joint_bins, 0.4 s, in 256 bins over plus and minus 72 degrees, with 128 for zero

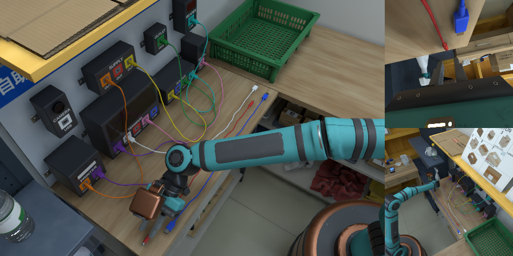R joints -16 17 99 63 55 -100, 794 378 55, 13 80 -59, -99 16 0, 25. Camera 551 615 906, 26 -57 -78, -91 -42 0

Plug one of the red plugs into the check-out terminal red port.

128 130 130 131 126 124 58
